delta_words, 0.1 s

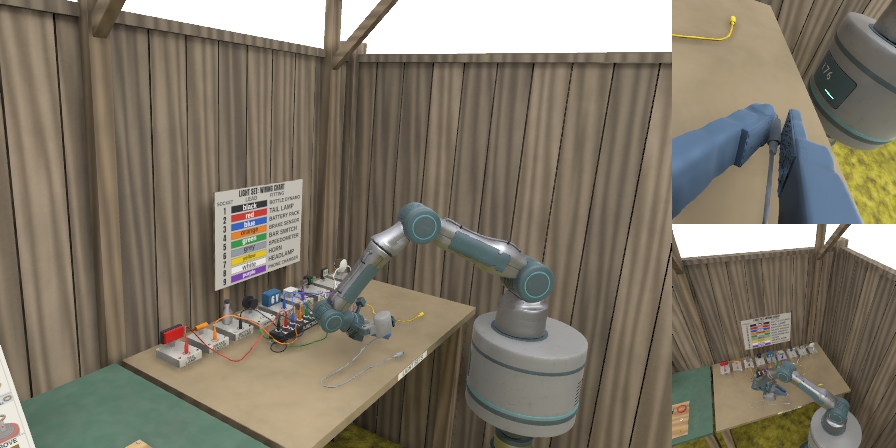R 197 716 1515, 76 42 49, 57 -8 -82, 10. Base. Camera 1619, 1 23 97, 100 -5 0

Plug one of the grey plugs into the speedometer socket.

R left 9 up 13 away 35 cw 5 tipleft 7 close 5
